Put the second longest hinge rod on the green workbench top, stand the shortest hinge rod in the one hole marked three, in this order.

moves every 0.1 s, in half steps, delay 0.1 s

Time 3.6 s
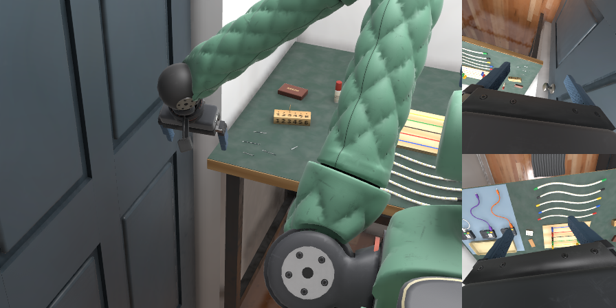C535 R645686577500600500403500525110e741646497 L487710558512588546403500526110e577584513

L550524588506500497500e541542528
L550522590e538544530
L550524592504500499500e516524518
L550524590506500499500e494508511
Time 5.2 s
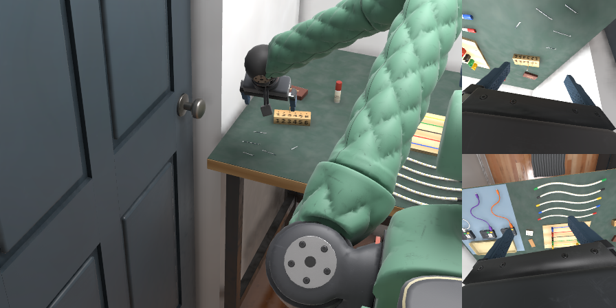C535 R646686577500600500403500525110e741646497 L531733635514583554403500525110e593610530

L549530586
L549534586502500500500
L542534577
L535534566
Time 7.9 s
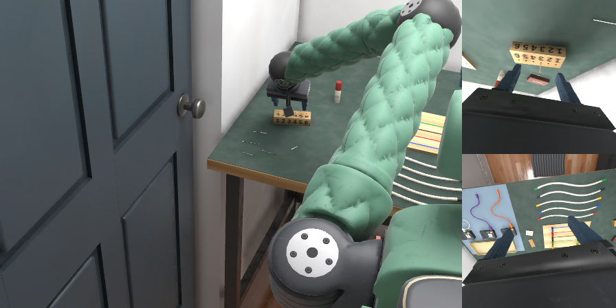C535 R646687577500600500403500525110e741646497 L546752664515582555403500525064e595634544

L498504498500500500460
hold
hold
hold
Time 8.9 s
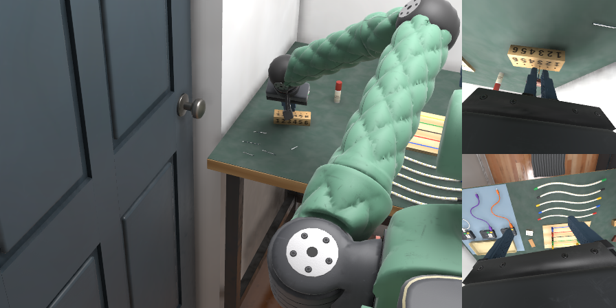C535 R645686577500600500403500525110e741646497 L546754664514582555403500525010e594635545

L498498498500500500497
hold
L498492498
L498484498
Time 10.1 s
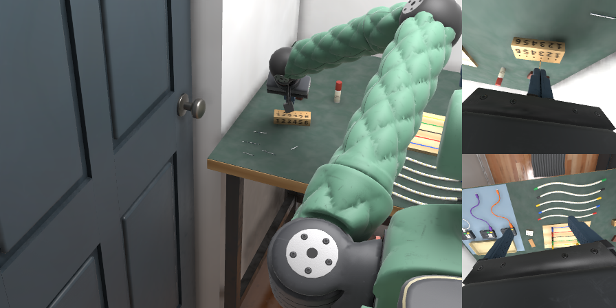C535 R646686577500600500403500525110e741646497 L546748664514582555403500525000e595633543

L496486485468514510500
L495492481466514511500
L495498479468516512500
L495500477468516512500
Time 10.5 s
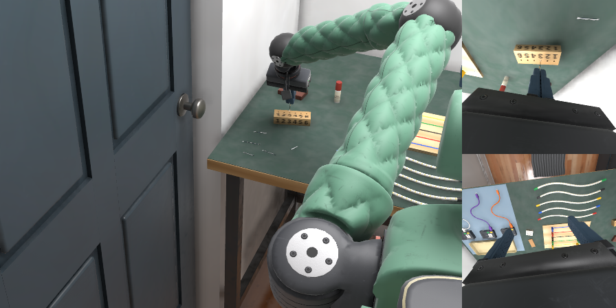C535 R645686577500600500403500525110e741646497 L545746661513592536406500534000e596635544

L493502475468514514500
L492504473469514516500
L494508471469514516500e497550522
L494506473469516516500
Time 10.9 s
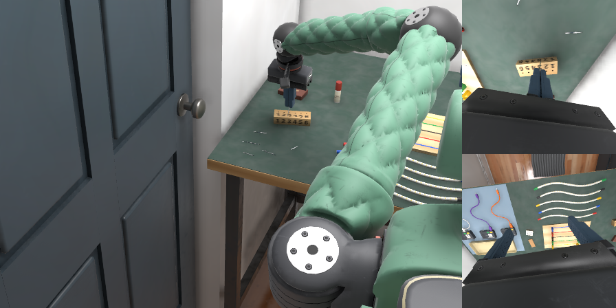C535 R645686577500600500403500525110e741646497 L545747656506599513410500545000e597642546

L494508473469516516500
L494510471471514518500
L496512471471514518500
L496514471471516520500
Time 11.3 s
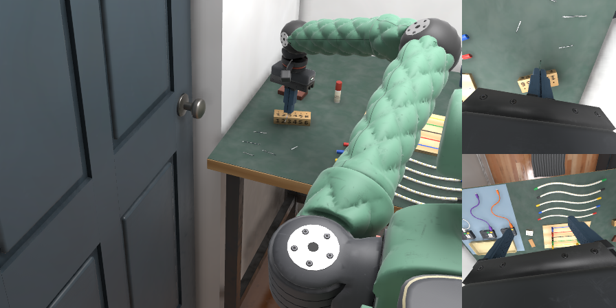C535 R646686577500600500403500525110e741646497 L543750651494599491416500554001e599649548

L494514471473516520500
L496514473473514520500
L495514475475514521500
L495516475475514523500e500568514
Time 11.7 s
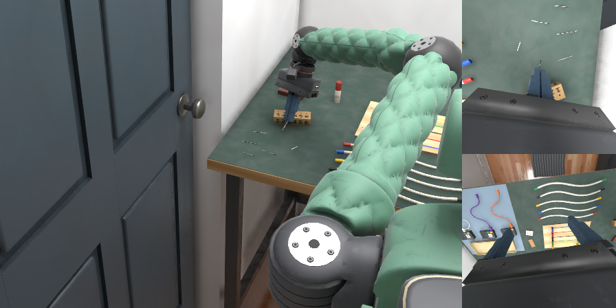C535 R646686577500600500403500525110e741646497 L543753645478594473423500563001e602659549

L497514479475516523500e498566512
L497514481474516525500e499570510
L496514483476514525500
L498516486478514525500
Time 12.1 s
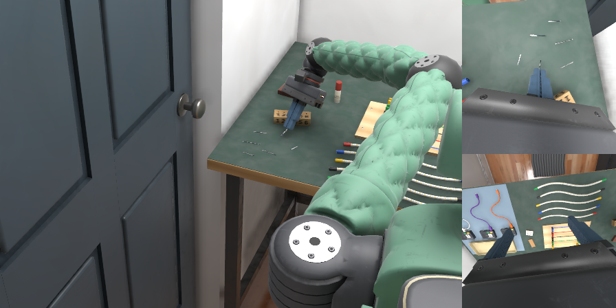C535 R646686577500600500403500525110e741646497 L543756641459582460430500572001e605669549

L497518490483512520500
L499520492490508513500
L497518494495504507500
L497514495
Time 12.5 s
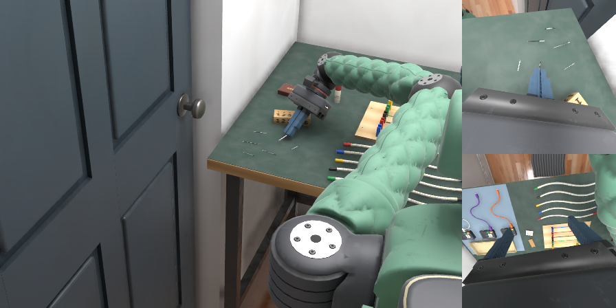C535 R646686577500600500403500525110e741646497 L543760639444569454436500577001e608679548

L496504499
hold
hold
L498504500500500498500
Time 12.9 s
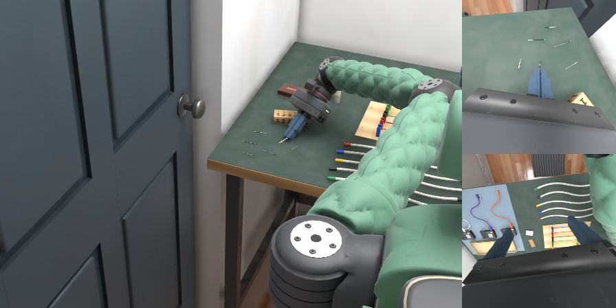C535 R646686577500600500403500525110e741646497 L543762639443568454437499578001e608681549

hold
L496502499
L496500497500500498517
hold
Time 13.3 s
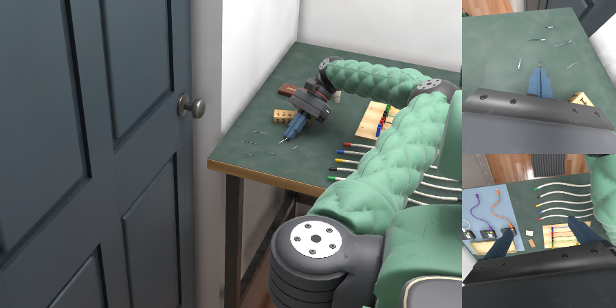C535 R646686577500600500403500525110e741646497 L543762639443568454437500578001e608681549

hold
L496500499502500500500
L496498499
L496492497
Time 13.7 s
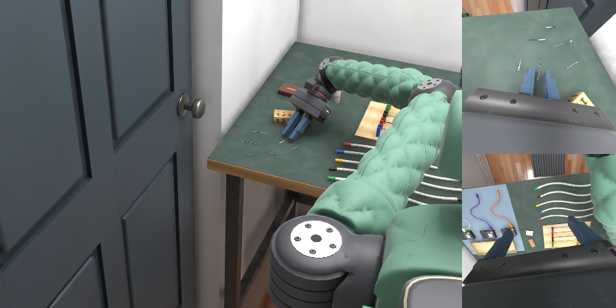C535 R646686577500600500403500525110e741646497 L543762639443568454437500578017e608681549

L496484497500500500500e485504508
L499484496e478494515
Le471488518
L498496498e467490522
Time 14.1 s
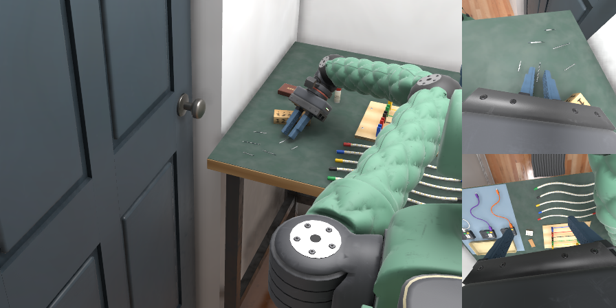C535 R646686577500600500403500525110e741646497 L543760639443568453437500577018e608678549

L501496496500500502503e473498516
L506490485497498506500e489510509
L509488477495498505500e495512505
L506488485495500503500e484502510
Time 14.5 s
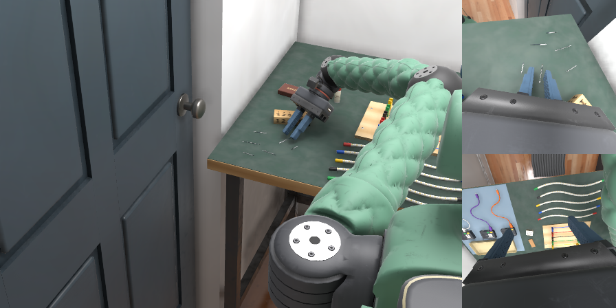C535 R646686577500600500403500525110e741646497 L544759637441565452436500577021e606674549

Le471500520
Le465496521
L502498488498498502500
L512496473495498507500
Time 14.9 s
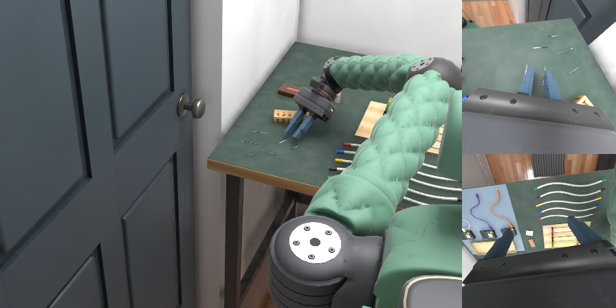C535 R645686577500600500403500525110e741646497 L544758635441564451436500577021e605669549

L519500466493498509500
L514506474493498507500
L504506484495498505500
hold
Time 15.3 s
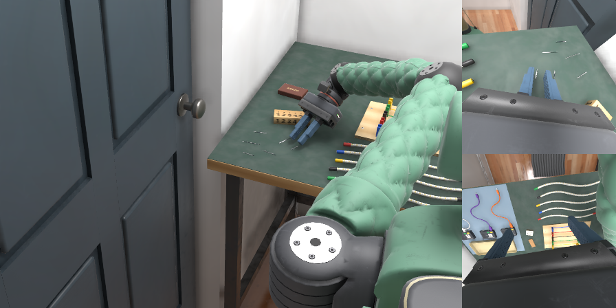C535 R646686577500600500403500525110e741646497 L548759630438558447435500576021e609670547

hold
hold
L498498498
hold
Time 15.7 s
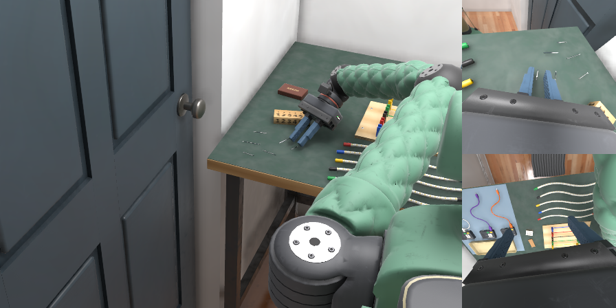C535 R645686577500600500403500525110e741646497 L547759630438557447435500576021e609671547

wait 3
L498498498
hold
L498498498500500500497
L498504498500502500500
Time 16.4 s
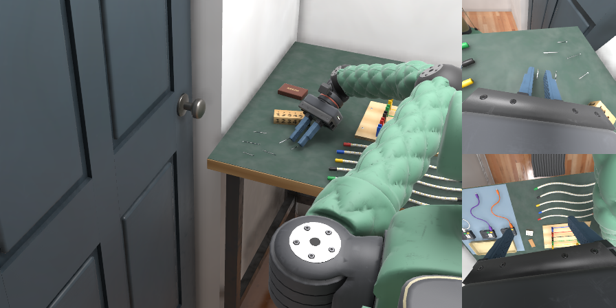C535 R646686577500600500403500525110e741646497 L548760630438557447435500576021e609672547

L498508498
L498510498500502500497
L498506498
L498502498
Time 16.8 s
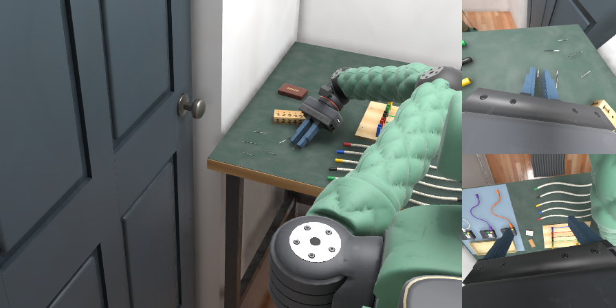C535 R646686577500600500403500525110e741646497 L548762630437557447436500577015e609673547

hold
L498500498500500498497
hold
L498500498500500500497
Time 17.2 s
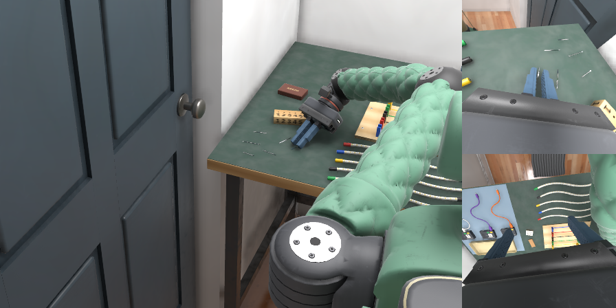C535 R646686577500600500403500525110e741646497 L548762630437557447436500577012e609673547

hold
L498500498500500500497
hold
hold
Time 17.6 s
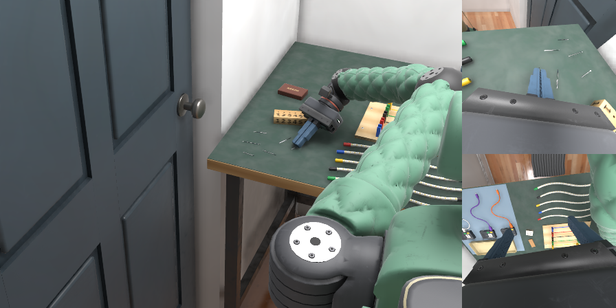C535 R646686577500600500403500525110e741646497 L548762630437557447436500577001e610673547

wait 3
L496490499503498496500
L496480499505496495500
L497474504512492488500
L497478508519488480500
L494480513524486475500
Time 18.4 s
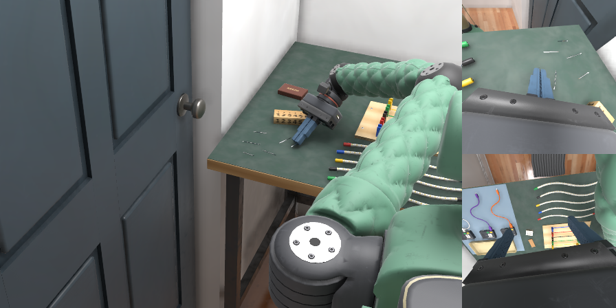C535 R646687578500600500403500525110e741646497 L548759630441562448434500575001e609669547

L496484516524486475500
L497484518524486475500
L497484520526484475500e459462517
L495484522527484478500
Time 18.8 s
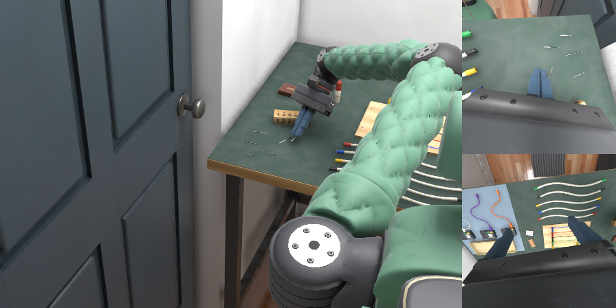C535 R646686577500600500403500525110e741646497 L547756634458579455426500568001e605659547

L494482525527486478500
L494484527527484478500
L496484530529484480500
L498486528529484480500
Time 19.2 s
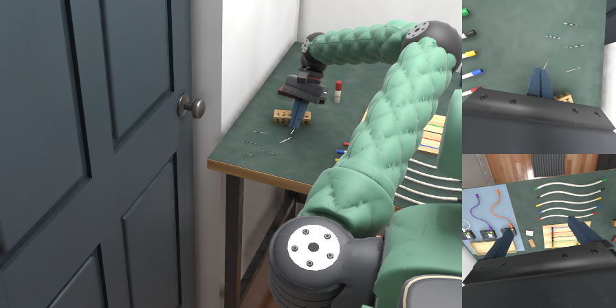C535 R646686577500600500403500525110e741646497 L546753639476592468419500559001e599648548

L496486528529486480500e462474511
L494486531531486482500e462474511
L496488532531484482500
L496490530531484484500
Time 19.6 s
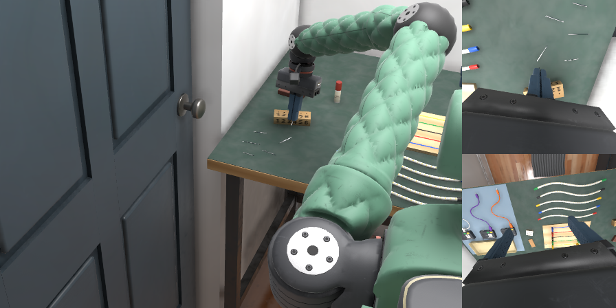C535 R646686577500600500403500525110e741646497 L546750646492599487413500549001e593638547

L496490530531486484500
L498492528530486486500
L496490528532484486500e487496504
L498494526532486486500e499508504
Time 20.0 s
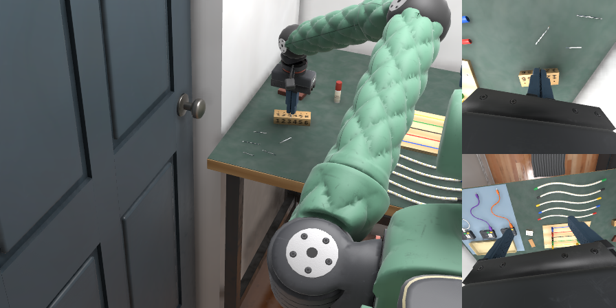C535 R645686577500600500403500525110e741646497 L546749653503600508408500539001e589631546

L499496524532486488500e497506504
L499498522534484489500e497508506
L497498520534484491500e505514505
L497502518534486491500e513524506
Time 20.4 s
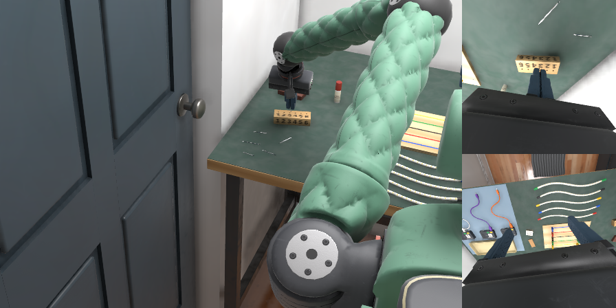C535 R646686577500600500403500525110e741646497 L546749658510594532404500528001e589628544

L498504514533486493500e515526506
L499512510527488496500e507528511
L499514506519492497500
L498510502
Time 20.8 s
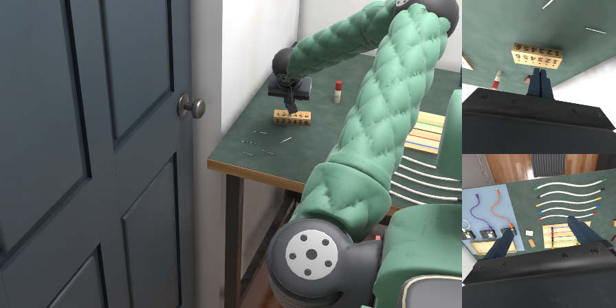C535 R646686577500600500403500525110e741646497 L545750662510584553402499519001e592628543

hold
L498498498
hold
hold
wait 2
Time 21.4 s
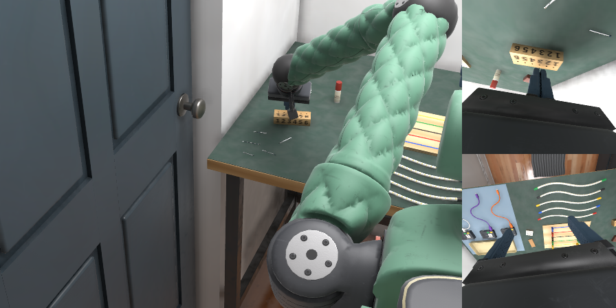C535 R646686577500600500403500525110e741646497 L545752662510582557401500517001e591629543

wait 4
L498502498
L498504498
L498506500
hold
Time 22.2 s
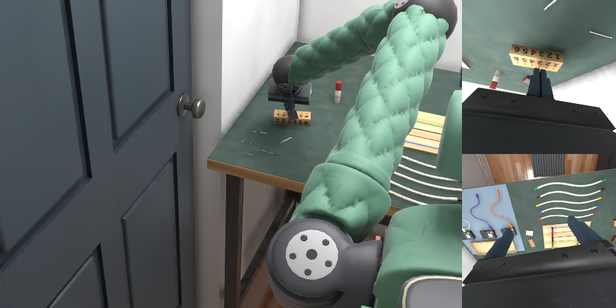C535 R646686577500600500403500525110e741646497 L545753662510582556401500517001e591629544

L498502500
L498500500
L500500500
L500500500
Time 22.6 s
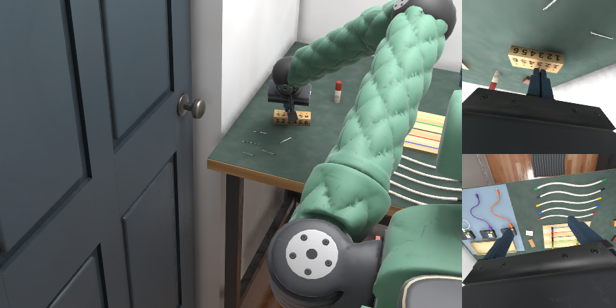C535 R645686577500600500403500525110e741646497 L545754663510582556401500517001e591630544

hold
L498502498
hold
hold
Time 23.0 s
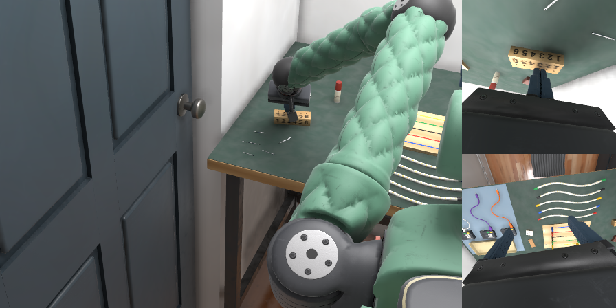C535 R646686577500600500403500525110e741646497 L546754663510582556401500517001e591630544

hold
L496500497
L496506497
L498508498
L498506498500500500521
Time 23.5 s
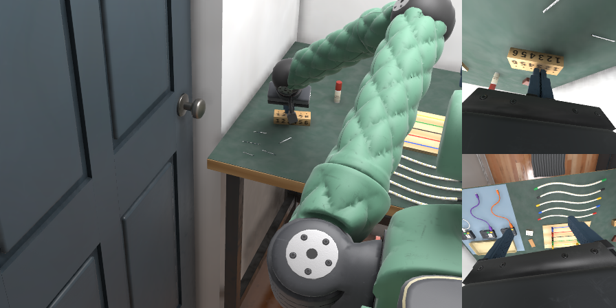C535 R646686577500600500403500525110e741646497 L545755663510582556402500517001e591631545

L498502498
hold
hold
L498496498500500500511
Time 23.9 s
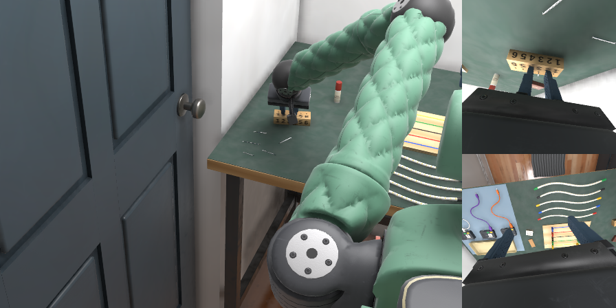C535 R645686577500600500403500525110e741646497 L545756663509582556401500517022e591632545

L498484498
L499468496500500500511
L497452490
L496442483500500498511
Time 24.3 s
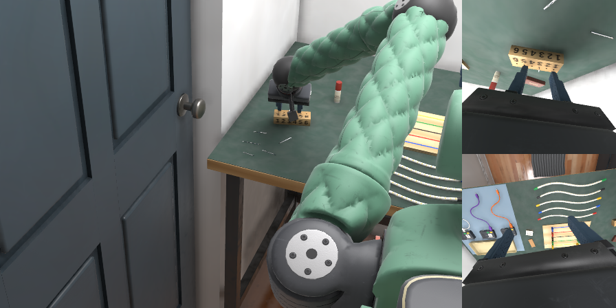C535 R645686577500600500403500525110e741646497 L545752662509582556402499517044e592630544

L495444481
L494452483500500500500e499484492
L495470489
hold
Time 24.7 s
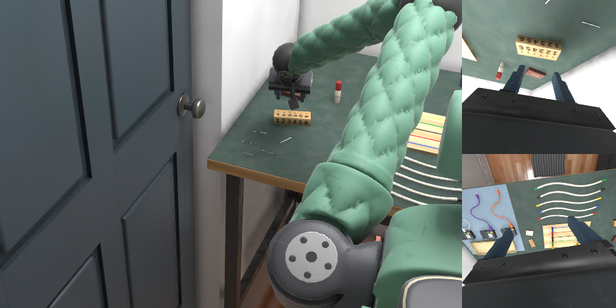C535 R646686577500600500403500525110e741646497 L545741659510582557401500517055e593623539

hold
hold
hold
hold
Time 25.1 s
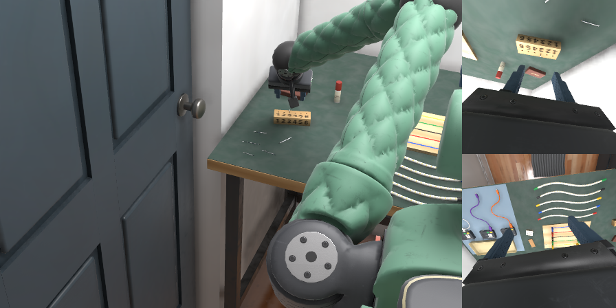C535 R646687578500600500403500525110e741646497 L545741659510582556401500517055e593622539

hold
hold
hold
hold
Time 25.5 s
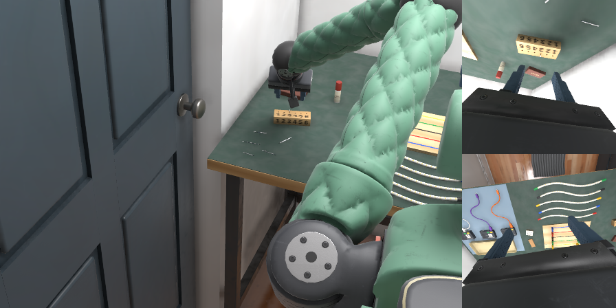C535 R646686577500600500403500525110e741646497 L545741659510582556401500517055e593622539

hold
hold
hold
hold
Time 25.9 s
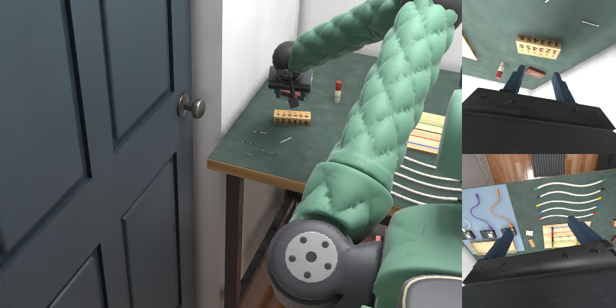C535 R646686577500600500403500525110e741646497 L545741659510582556401500517055e593622539

done
